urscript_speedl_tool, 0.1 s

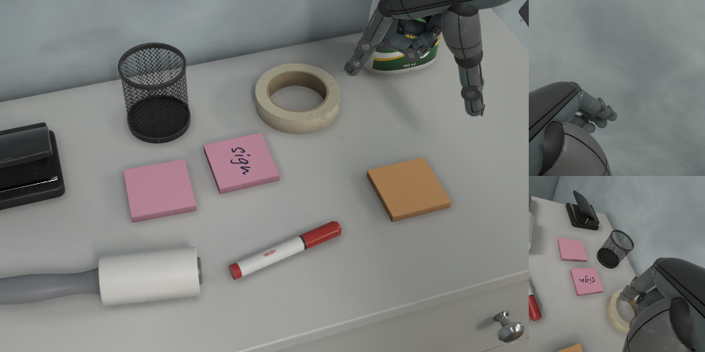R 161 506 578, 0 100 0, -89 0 46, 81, tips 18 -13 147, 18 121 149, 7 51 92, -12 48 79, -26 45 75. L -444 491 -336, -50 17 85, 79 -31 53, 114, tips 18 13 147, 25 -124 148, 5 -124 149, -15 -125 145, -33 -123 122. Camera 674, 1 75 66, 100 -2 0

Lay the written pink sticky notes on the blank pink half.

speedl(in_tool([-0.002, 0.038, 0.021, -0.06, 0.15, 0.26]), a=5) # right
rq_move(81) # right
set_thumb([0.002, 0.028, 0.009]) # right
set_index([0.010, -0.035, -0.001]) # right
set_middle([0.000, 0.000, 0.000]) # right
set_ring([0.000, 0.000, 0.000]) # right
set_little([0.000, 0.000, 0.000]) # right
speedl(in_tool([0.000, 0.000, 0.000, 0.00, 0.00, 0.00]), a=5) # left
rq_move(0) # left
set_thumb([0.000, 0.000, 0.000]) # left
set_index([0.000, 0.000, 0.000]) # left
set_middle([0.000, 0.000, 0.000]) # left
set_ring([0.000, 0.000, 0.000]) # left
set_little([0.000, 0.000, 0.000]) # left
